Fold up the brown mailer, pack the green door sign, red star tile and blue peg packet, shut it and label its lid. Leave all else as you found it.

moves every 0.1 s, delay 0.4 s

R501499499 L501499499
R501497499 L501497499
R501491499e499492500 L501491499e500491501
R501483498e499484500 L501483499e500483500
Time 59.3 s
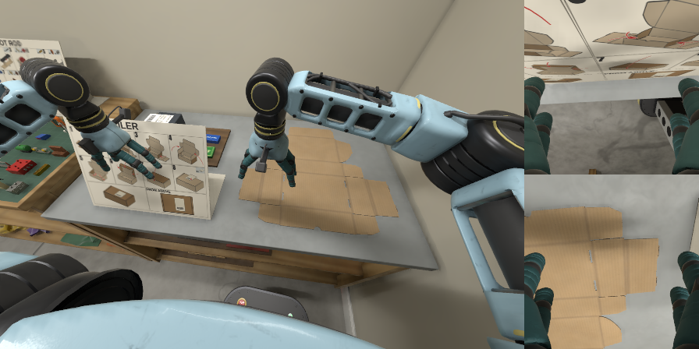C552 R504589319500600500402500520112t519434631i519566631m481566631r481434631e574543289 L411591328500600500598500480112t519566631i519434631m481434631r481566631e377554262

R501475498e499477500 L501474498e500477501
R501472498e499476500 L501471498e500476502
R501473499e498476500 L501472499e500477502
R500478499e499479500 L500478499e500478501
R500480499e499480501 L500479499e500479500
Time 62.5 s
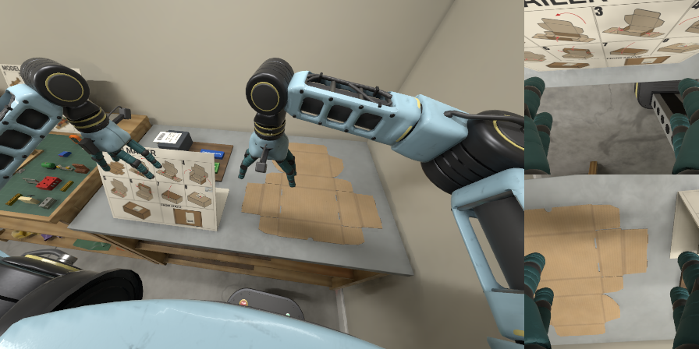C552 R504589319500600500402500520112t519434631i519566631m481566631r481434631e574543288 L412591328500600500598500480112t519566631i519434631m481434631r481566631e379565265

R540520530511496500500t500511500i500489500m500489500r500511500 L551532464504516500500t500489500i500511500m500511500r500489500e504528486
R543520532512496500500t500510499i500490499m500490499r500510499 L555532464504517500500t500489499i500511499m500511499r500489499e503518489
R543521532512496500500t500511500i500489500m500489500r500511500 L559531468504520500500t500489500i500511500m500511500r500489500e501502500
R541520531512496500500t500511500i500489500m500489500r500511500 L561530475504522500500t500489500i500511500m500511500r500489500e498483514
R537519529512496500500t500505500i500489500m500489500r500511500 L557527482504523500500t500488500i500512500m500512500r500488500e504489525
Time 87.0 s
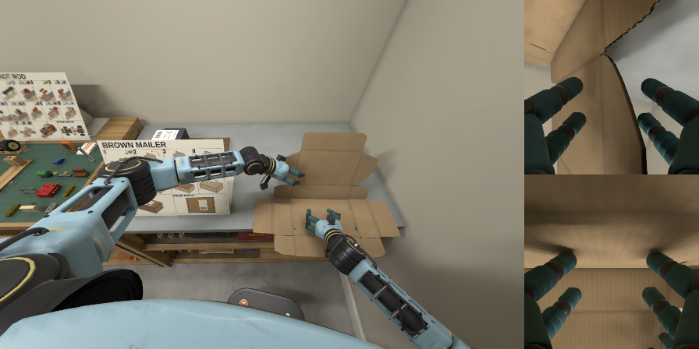C552 R555656321500561579400500500060t519462631i519538631m481538631r481462631e597608215 L532634355572563528450520584050t518533631i519467631m481467631r481533631e426581306

Ri500505500 L450502504500502500500
R500505499498501501500 L448501503501504500500e464488489
R504497502493503501500 L461500496505506504500
R508489504486504501500 L477498488511510508500
R512488506482503500500i500501500 L488497481514512511500
R513493507479502500500t500499500i500497500 L492496478516513512500
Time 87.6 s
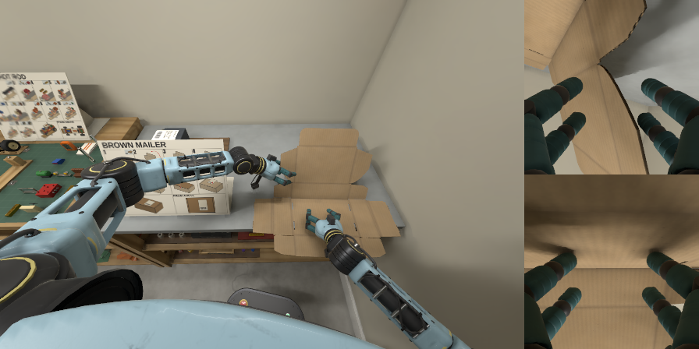C552 R555656321500561579400500500060t519462631i519538631m481538631r481462631e597608215 L521634356572563527450520584050t518533631i519467631m481467631r481533631e418579304

R513499508478501501500t499499500i500496500 L492497477516512513500
R512500510478500501500 L493497475515512513500
R512501510478499501500 L495498471514511514500
R512501510479500501500 L499500465513510516500
R513501510479500501500 L506503454511507518500
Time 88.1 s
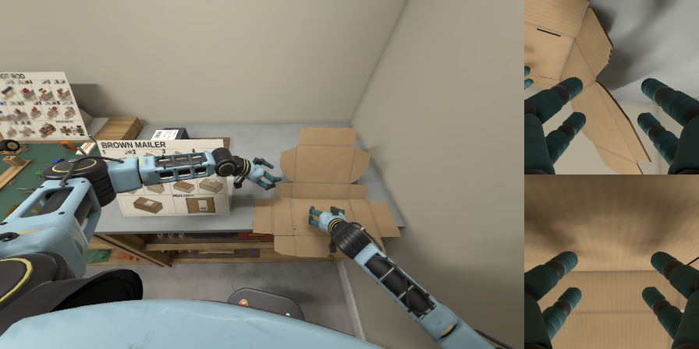C552 R559654322503575566400500504062t520463631i519541631m481538631r481462631e600607222 L510634351569567528462501592050t518533631i519467631m481467631r481533631e407574300

R513501510479500501500 L512505445509503519500
R513502510479500500500 L520508440508500520500
R513502510479500500500 L526511439507498521500
R512502510479500500500 L533514441508498522500
R512502509480500501500 L538516444508497522500
